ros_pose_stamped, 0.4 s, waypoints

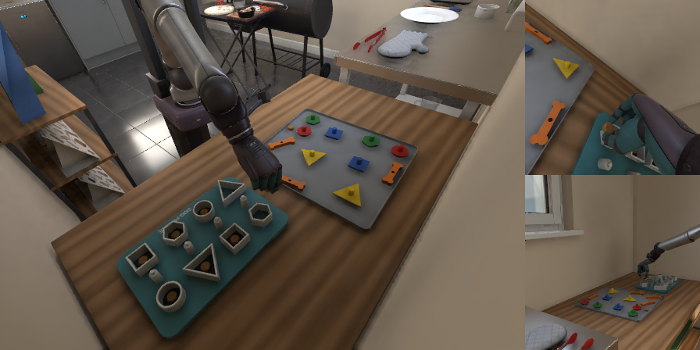R 672 -109 98, -1 0 -100, 100 6 -1, 9, tips 16 29 124, 16 62 125, 7 45 63, -10 42 56, -22 42 51. Base. Camera 1000 -356 564, -56 41 -72, 64 77 -7
pose: {position: {x: 0.6723, y: -0.1086, z: 0.0981}, orientation: {x: -0.684, y: -0.729, z: 0.002, w: 0.002}}
gripper: {position: 0.0094}
thumb: {thumb_x: 0.0158, thumb_y: 0.0294, thumb_z: 0.1240}
index: {index_x: 0.0156, index_y: 0.0623, index_z: 0.1246}
middle: {middle_x: 0.0069, middle_y: 0.0454, middle_z: 0.0629}
ring: {ring_x: -0.0104, ring_y: 0.0419, ring_z: 0.0562}
little: {little_x: -0.0219, little_y: 0.0419, little_z: 0.0515}
base: {forward: 0.0000, left: 0.0000, turn_left: 0.000}

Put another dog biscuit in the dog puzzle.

pose: {position: {x: 0.6877, y: -0.1519, z: 0.0849}, orientation: {x: -0.717, y: -0.697, z: 0.000, w: 0.000}}
gripper: {position: 0.0000}
thumb: {thumb_x: 0.0166, thumb_y: 0.0393, thumb_z: 0.1214}
index: {index_x: 0.0170, index_y: 0.0529, index_z: 0.1216}
ring: {ring_x: -0.0106, ring_y: 0.0421, ring_z: 0.0560}
little: {little_x: -0.0215, little_y: 0.0419, little_z: 0.0514}
base: {forward: -0.0001, left: -0.0001, turn_left: 0.000}
